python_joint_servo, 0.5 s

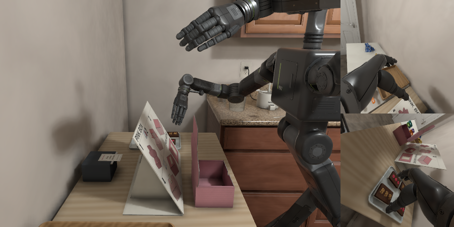R joints 31 45 -17 87 84 -83 -88, 489 -303 109, 35 3 -93, -8 100 0, 96, tips 15 -11 123, 21 104 125, 4 105 125, -12 105 122, -28 104 103. L joints -6 128 30 118 69 -72 144, 479 359 532, 78 -14 -61, -25 -96 -10, 96, tips 15 12 123, 21 -106 124, 4 -106 125, -13 -107 122, -28 -104 102. Torso joints 386. Base. Camera 513 993 540, 1 -96 -29, -100 -1 0
right.servo_j([0.547, 0.778, -0.301, 1.513, 1.473, -1.454, -1.541])
right.gripper.move(0.096)
right.move_thumb(0.015, -0.011, 0.123)
right.move_index(0.021, 0.104, 0.125)
right.move_middle(0.004, 0.105, 0.125)
right.move_ring(-0.012, 0.105, 0.122)
right.move_little(-0.028, 0.104, 0.103)
left.servo_j([-0.110, 2.240, 0.525, 2.065, 1.203, -1.260, 2.512])
left.gripper.move(0.096)
left.move_thumb(0.015, 0.012, 0.123)
left.move_index(0.021, -0.106, 0.124)
left.move_middle(0.004, -0.106, 0.125)
left.move_ring(-0.013, -0.107, 0.122)
left.move_little(-0.028, -0.104, 0.102)
torso.move(0.386)
base.move(0.000, 0.000, 0.000)

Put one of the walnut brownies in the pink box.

right.servo_j([0.551, 0.748, -0.320, 1.446, 1.453, -1.430, -1.593])
right.gripper.move(0.071)
right.move_thumb(0.015, 0.008, 0.124)
right.move_index(0.021, 0.089, 0.126)
right.move_middle(0.004, 0.091, 0.125)
right.move_ring(-0.012, 0.088, 0.122)
right.move_little(-0.028, 0.090, 0.109)
